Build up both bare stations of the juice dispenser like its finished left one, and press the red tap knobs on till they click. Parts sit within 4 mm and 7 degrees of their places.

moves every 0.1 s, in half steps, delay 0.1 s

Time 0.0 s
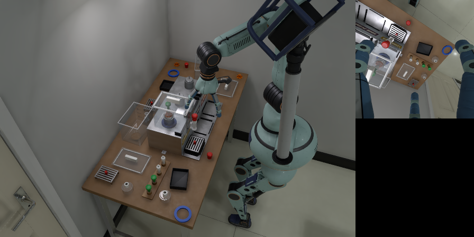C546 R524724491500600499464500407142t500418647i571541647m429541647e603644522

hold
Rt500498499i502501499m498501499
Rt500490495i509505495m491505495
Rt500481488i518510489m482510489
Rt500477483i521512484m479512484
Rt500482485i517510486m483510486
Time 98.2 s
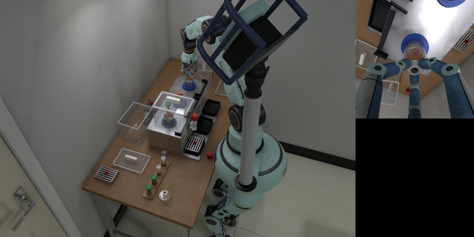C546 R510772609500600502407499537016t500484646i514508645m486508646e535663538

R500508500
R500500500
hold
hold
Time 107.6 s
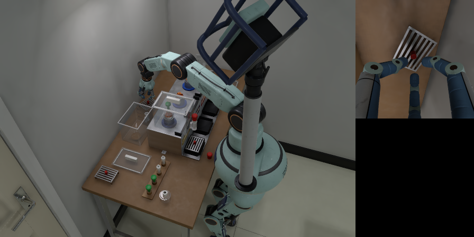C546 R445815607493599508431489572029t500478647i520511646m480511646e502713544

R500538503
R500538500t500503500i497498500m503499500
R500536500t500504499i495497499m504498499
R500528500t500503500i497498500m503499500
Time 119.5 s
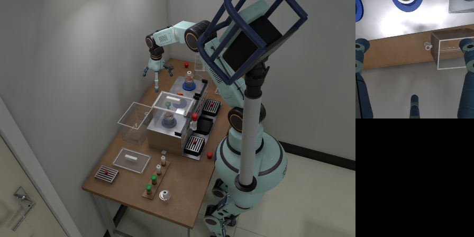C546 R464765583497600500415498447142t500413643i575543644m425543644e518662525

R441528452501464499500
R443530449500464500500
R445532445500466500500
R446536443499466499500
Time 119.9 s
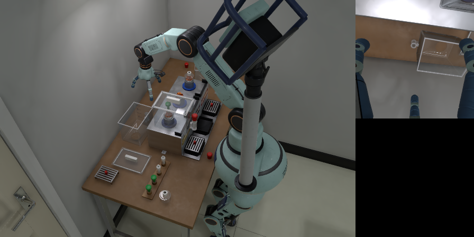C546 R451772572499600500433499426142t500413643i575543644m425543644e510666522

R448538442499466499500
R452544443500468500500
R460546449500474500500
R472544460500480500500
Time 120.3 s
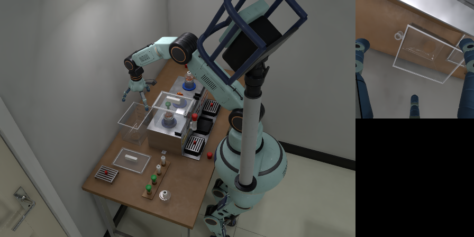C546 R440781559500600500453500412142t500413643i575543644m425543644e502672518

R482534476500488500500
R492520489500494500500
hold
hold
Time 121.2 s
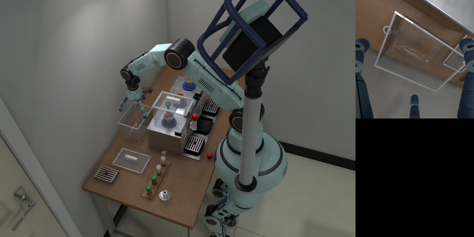C546 R436789554500600500460500408142t500413643i575543644m425543644e497678517

R500538500t500507503i492496503m506497503
R500530500t500503502i497499502m503499502
R500516500t500508503i492495504m508495504
Rt500499500i502501500m499500500
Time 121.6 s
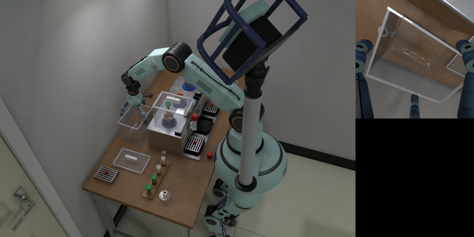C546 R436799554500600500459500409142t500417646i571541646m428542646e494683519

R500500500
Rt500499500i496498501m503498501
Rt500510503i484491504m515492504
Rt500517505i475486506m525486506
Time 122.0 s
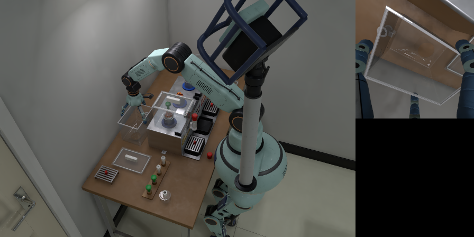C546 R436799554500600500459500409142t500418646i570540647m430540647e494683519

Rt500518505i474485505m527486505
Ri474487505
hold
hold
R501478501
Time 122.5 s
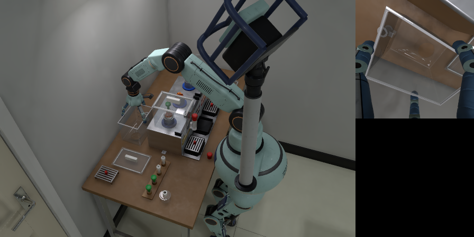C546 R436799554500600500459500409140t500421648i568538647m433538647e494683519

R501450501
R501418504499502501500
R506398506500504500500
R507390507500504500500
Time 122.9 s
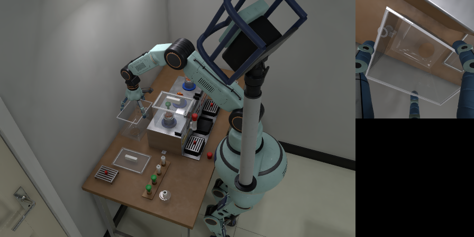C546 R436786555500600500458500409140t500421648i568538647m433538647e497677517

R507390510500506500500
R511392514500508500500
R518394518499510499500
R528404528499516499500
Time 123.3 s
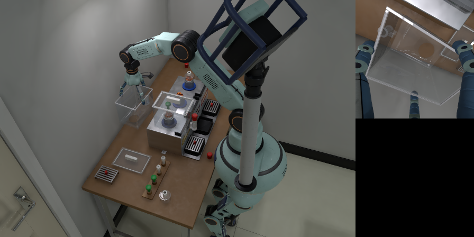C546 R438763557500600500454500411140t500421648i568538647m433538647e504666514

R537414540500524500500
R545426548500528500500
R552436552500530500500
R557442551500532500500
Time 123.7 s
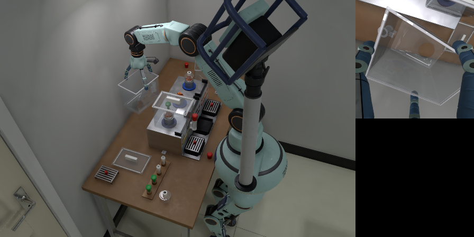C546 R447745566500600500438500421139t500422648i568538647m433538647e512660515

R558444550500534500500i473488505m527488505
R559446548500534500500
R561450547500534500500
R565456545499534499500
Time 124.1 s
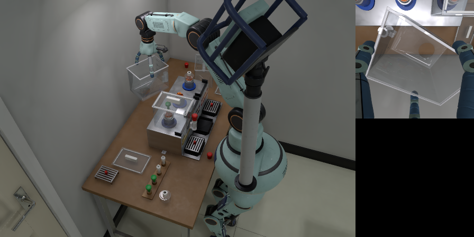C546 R458735576499600500422499437139t500422648i568538647m433538647e520655517

R565460542499534499500
R565464542500534500500
R568470540501534499500
R569478538501534499500
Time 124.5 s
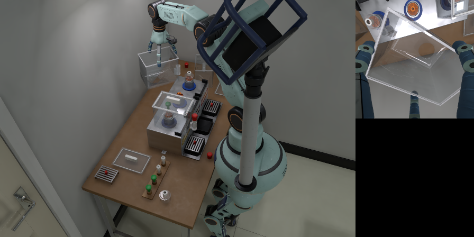C546 R474725587499600499407499463139t500422648i568538647m433538647e527653519

R572482535500536500500
R574490534500536500500
R575496533500536500500
R574500528500534500500t500514503
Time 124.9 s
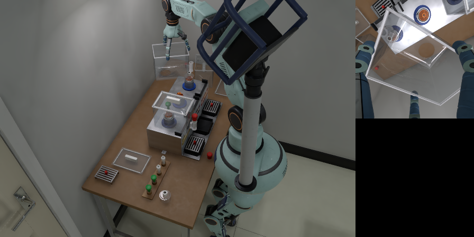C546 R490723595500600499401499490139t500422648i568538647m433538647e534650521

R575504527500534500500
R578508524501536499500
R579510523501536499500i472489505m528489505
R574518520500532500500
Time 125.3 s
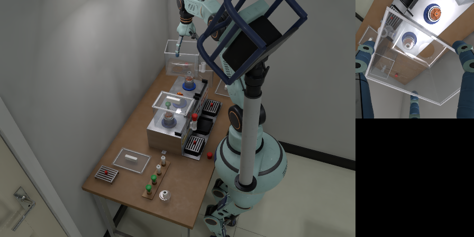C546 R507724601500600500401500517139t500422648i568538647m433538647e540649522

R565526517500528500500
R548526511499520499500
R531522506500512500500
R513514501501506499500
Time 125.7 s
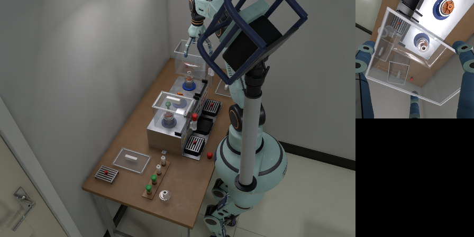C546 R520730605499600499406500535139t500422648i567539647m433538647e545648524

R503502500
R500498500500500500500
hold
hold
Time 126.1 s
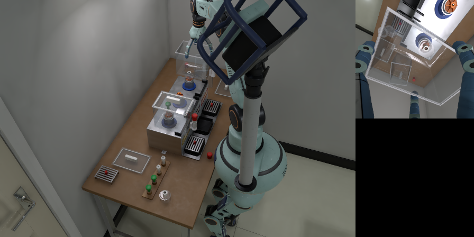C546 R521732605500600499407500537139t500422648i567539647m433538647e545648524

R500506497
R499516496
R499522496
R499522499
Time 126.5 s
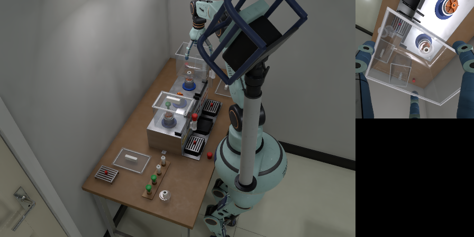C546 R521734604500600499407500537139t500422648i567539647m433538647e545649524

R499522499
R499522499
R499520499t500513503i471489505m529490505
R500520500
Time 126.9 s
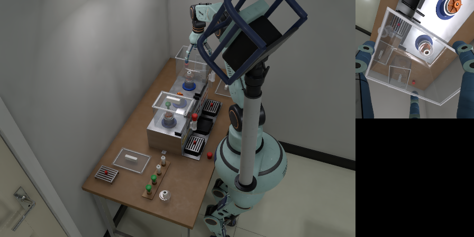C546 R521740604500600499407500537139t500422648i567539647m433538647e544649525

R501520499
R501522499
R500528500
R499536499
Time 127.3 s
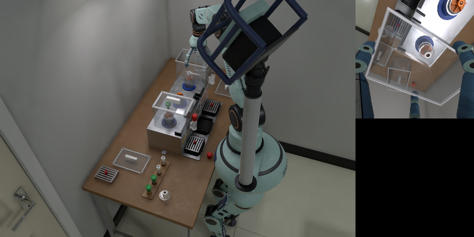C546 R521745604500600499407500537139t500422648i567539647m433539647e544650527

R499536499
R500536500
R500536500
R500536500
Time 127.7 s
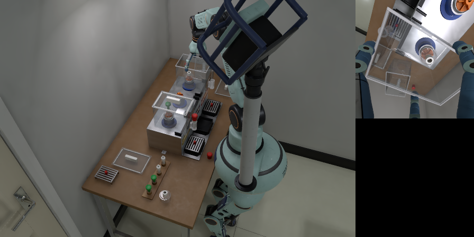C546 R521753604500600499407500537139t500422648i567539647m433539647e543653529

R500534500
R501530499
R500518497
Rt500511503i470489505
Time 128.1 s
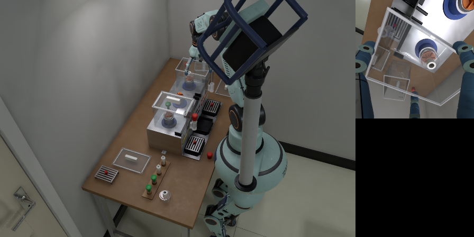C546 R521760604500600500407500537139t500423648i567539647m432539647e542655532

hold
hold
R499498501500500500500
hold
hold
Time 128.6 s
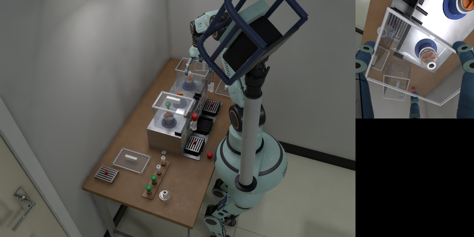C546 R521760604499600500407499537139t500423648i567539647m432539647e542654531

hold
R500498500
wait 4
R500500500t500505502i485495504m515495504
Rt500500499i500500501m500500501
Rt500498500i502501500m498501500
Rt500496499i503502499m497502499
Rt500493498i504503498m496503498
Rt500494497i505504497m495503497
hold
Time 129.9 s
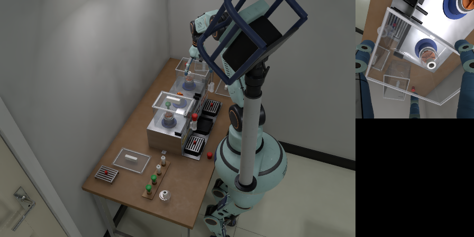C546 R521760604499600500407499537142t500419647i571540647m429541647e542654531

Ri502501499m498501499
hold
hold
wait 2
R499488499499500499500
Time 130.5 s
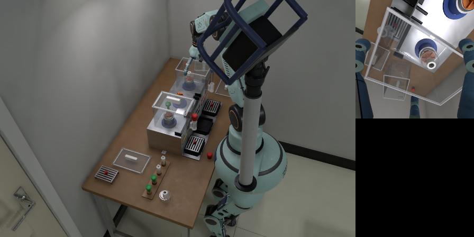C546 R521760604499600500407499537142t500414644i575543644m425543644e542654531

R496468499
R489448494500496500500
R479436490500494500500
R459438482499490499500t500514502i489494502m512493502
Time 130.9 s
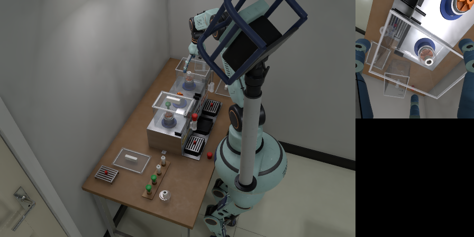C546 R520755604500600500407500536142t500414644i575543645m425543644e542653529

R435456472497484500500t500515502
R418474463499478501500t500515502m509495502
R411484456499476501500t500509500i489494500m511494500
R410488452499476501500t500506500i490494500m511494500
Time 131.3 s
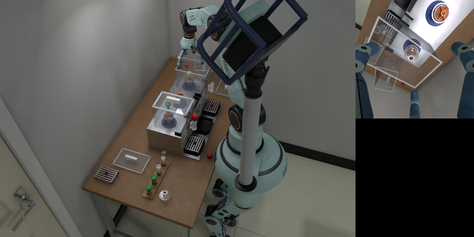C546 R506743598500600499403500524131t500428646i564537647m436537646e539650524

R408494448499474501500i490494500m510494500
R410500446497474503500t500503500i490494500m510494500
R411506445497474503500t500505500i489494500m511494500
R415512443497474503500t500507500i490494500m510494500
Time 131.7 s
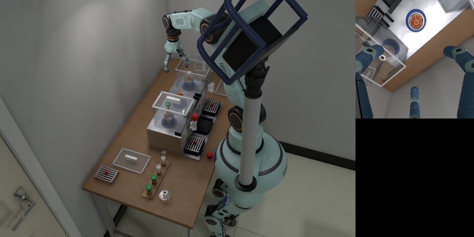C546 R486741586500600498400500505109t500434646i553530647m448530647e532650519

R417518442499474501500t500509500i490494500m510494500
R421524441499474501500t500509500i490494500m510494500
R421528435497474503500t500509500i490494500m510494500
R424526435497476503500t500509500i490494500m510494500
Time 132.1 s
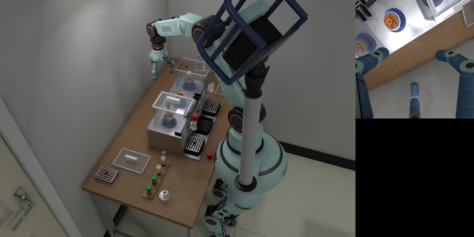C546 R468745573500600497401499485083t500444646i540523647m460523647e524653516

R425528434497476503500t500509500i490494500m511494500
R428532431499474504500t500512500i489494500m511494500
R431532431499474504500t500512500i489494500m511494500
R434534428499474501500t500512500i491495500m505497500
